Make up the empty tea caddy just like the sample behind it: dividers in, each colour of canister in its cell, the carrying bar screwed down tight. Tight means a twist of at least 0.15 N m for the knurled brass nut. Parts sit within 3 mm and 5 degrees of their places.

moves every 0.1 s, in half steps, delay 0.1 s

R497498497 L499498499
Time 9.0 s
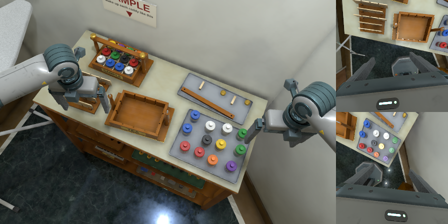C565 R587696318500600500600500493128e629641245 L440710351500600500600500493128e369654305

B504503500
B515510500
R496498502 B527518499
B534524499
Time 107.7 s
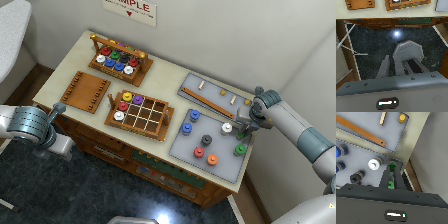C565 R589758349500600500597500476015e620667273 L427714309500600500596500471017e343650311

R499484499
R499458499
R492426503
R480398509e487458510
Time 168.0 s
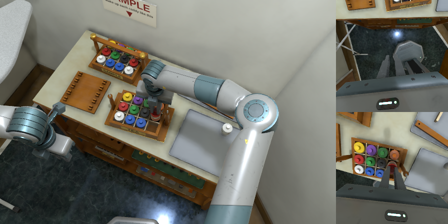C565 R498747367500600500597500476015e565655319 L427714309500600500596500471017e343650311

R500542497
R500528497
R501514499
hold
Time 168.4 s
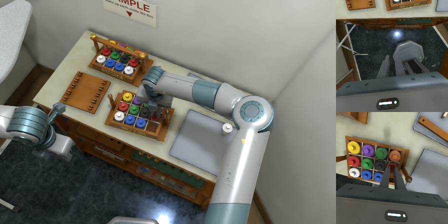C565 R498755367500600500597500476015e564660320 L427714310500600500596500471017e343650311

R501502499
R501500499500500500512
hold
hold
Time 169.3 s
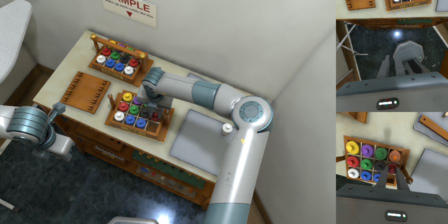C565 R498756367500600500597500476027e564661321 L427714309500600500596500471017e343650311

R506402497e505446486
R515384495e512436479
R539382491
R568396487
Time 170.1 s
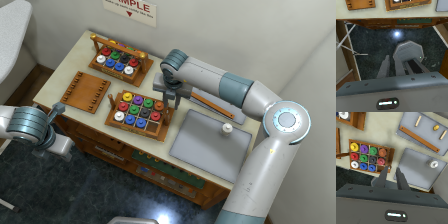C565 R516730364500600500597500476030e578647310 L427714309500600500596500471017e343650311

R630534477e584524447
R630536477
R631538476
R631538476
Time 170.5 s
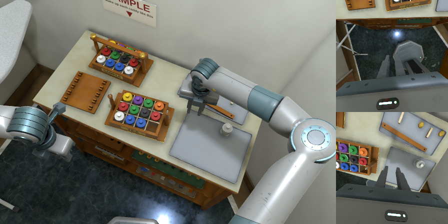C565 R538736361500600500597500476030e593650300 L427714309500600500596500471017e342650311

R631540476e569532439
R627542477
R618546480
R603550482
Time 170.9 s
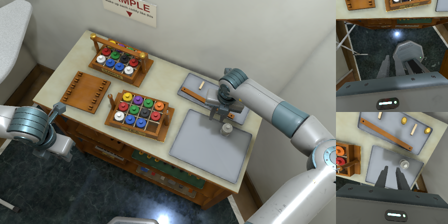C565 R561743357499600500597501476030e606656289 L427714309500600500596500471017e343650311

R576550487
R546544489
R523528494501500499500
hold
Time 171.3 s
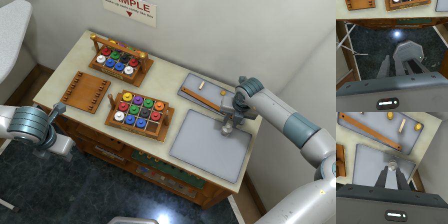C565 R573751355500600500597500476030e613662283 L427714309500600500596500471017e343650311

R500502500
hold
R499498499
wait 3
R497496497
R496496499
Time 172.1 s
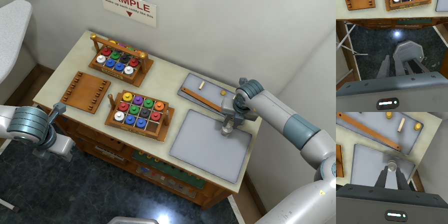C565 R574753355500600500597500476030e613663282 L427714309500600500596500471017e343650311

hold
hold
hold
R499512499
R499524499
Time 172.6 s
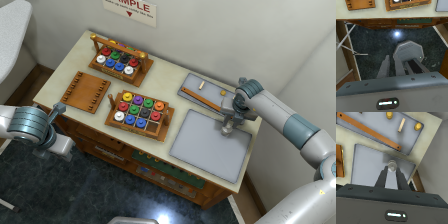C565 R573752355500600500597500476030e613663282 L427714309500600500596500471017e343650311

R499528499e492508514
R499524499
R499514499
R500508497
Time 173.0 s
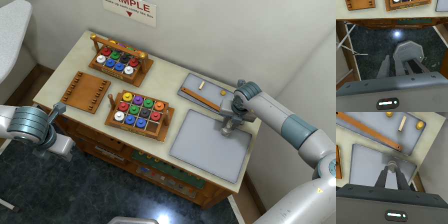C565 R573757355500600500597500476030e613664284 L427714310500600500596500471017e343650311

R500502497
hold
hold
R499498499500500500470
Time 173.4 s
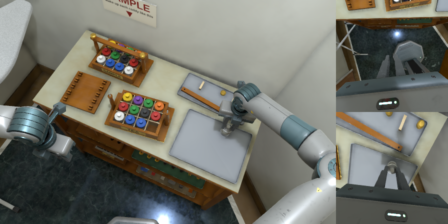C565 R573758355500600500597500476030e613665284 L427714309500600500596500471017e343650311

hold
hold
hold
R499484499
R499458499
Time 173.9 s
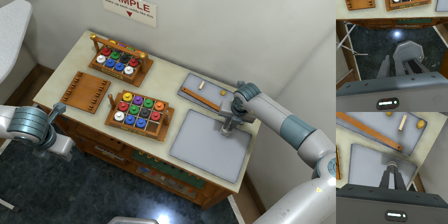C565 R573758355500600500597500476015e613665284 L427714309500600500596500471017e343650311

R480434495
R447422488
R413430483e472462526
R386446483e460460539
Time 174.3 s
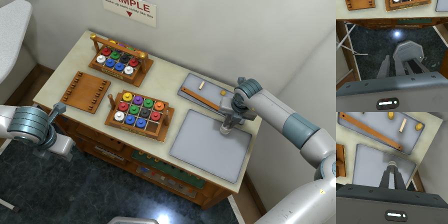C565 R571750355500600500597500476015e613661283 L427714309500600500596500471017e343650311

R371462484e449468553
R365474485e440470559
R364480489
R364482492
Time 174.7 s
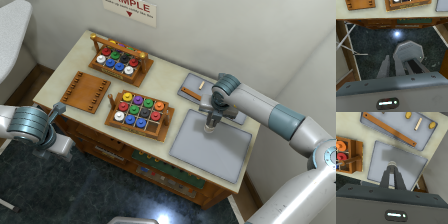C565 R550742352501600500597500476015e605655290 L427714310500600500596500471017e343650311

R363482496
R363482499e412480568
R363484502e404480569
R363486507e398482566
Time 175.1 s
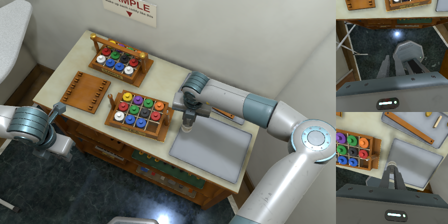C565 R527739352501600500597499476015e592651302 L427714309500600500596500471017e343650311

R367492511
R376500514
R398512511
R428524509
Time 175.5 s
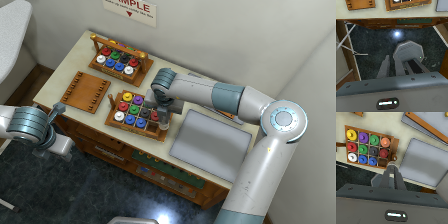C565 R504738354501600500597499476015e575648313 L427714309500600500596500471017e343650311

R460526504
R483516500
hold
hold
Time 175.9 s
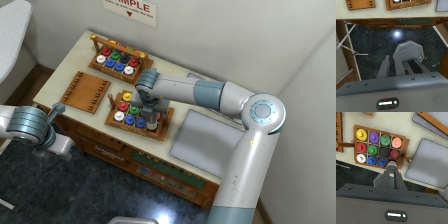C565 R494742355500600500597500476015e567651317 L427714310500600500596500471017e343650311

R501498499
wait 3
R504498498
hold
hold
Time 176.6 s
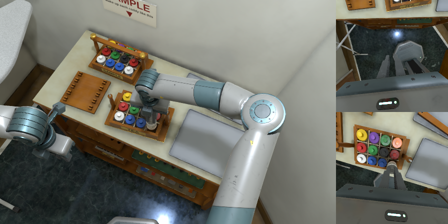C565 R494742355500600500597500476015e567651317 L427714309500600500596500471017e343650311

hold
hold
R501508499
R501520499
R501534499e493518507
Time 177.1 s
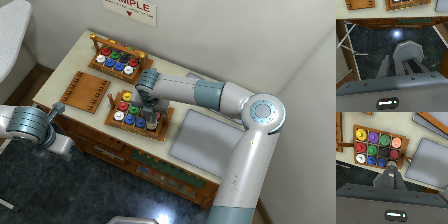C565 R495743356500600500597500476015e567651317 L427714309500600500596500471017e343650311

R501544499e492520509
R500550497e493528510
R500550497e496532510
R500542497
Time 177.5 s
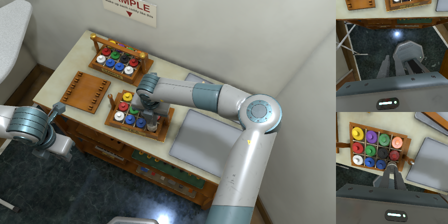C565 R495750356500600500597500476015e566654318 L427714310500600500596500471017e343650311

R501528499
R500516497
R501506499
hold
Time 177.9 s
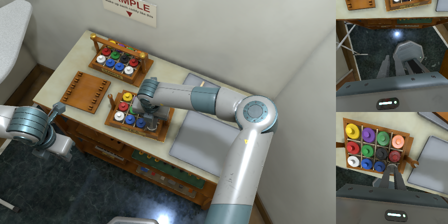C565 R495756356500600500597500476015e566658319 L427714310500600500596500471017e343650311

R501500499500500500512
hold
hold
hold
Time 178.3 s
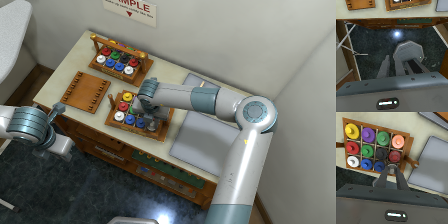C565 R495756356500600500597500476027e566659320 L427714309500600500596500471017e343650311

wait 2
R501472499
R503446506500504500500
R506432525500516500500
R511436544500528500500
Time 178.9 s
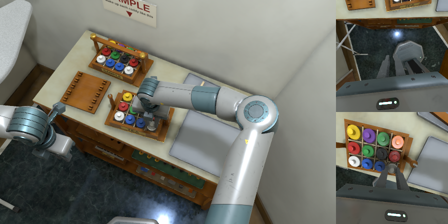C565 R495753356500600500597500476027e566657319 L427714310500600500596500471017e343650311

R517456555500538500500
R518474556500542500500
R521490553500544500500e483500506
R521498550500546500500
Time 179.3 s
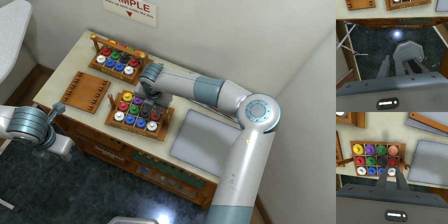C565 R497744364500600500590500457027e565654319 L427714309500600500596500471017e343650311

R522502549503546500500
R524506548503546500500
R528510546503546500500
R529512545500546500500
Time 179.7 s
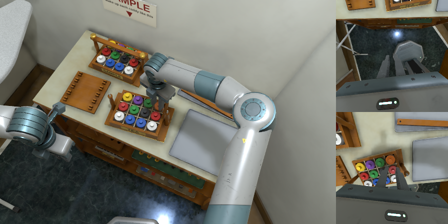C565 R500745373500600500576500434027e563654320 L427714309500600500596500471017e343650311

R531512543500546500500
R531512540500546500500
R533514537501546499500
R535514536501544499500
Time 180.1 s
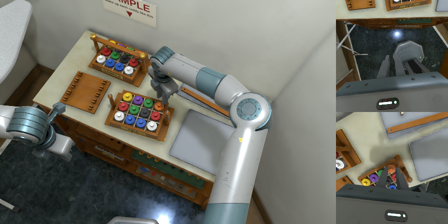C565 R505747381500600499555499416027e561657321 L427714310500600500596500471017e343650311

R538514536503544500500
R539512535503546500500e494516506
R542512532501546501500e494514506
R542512529500546500500
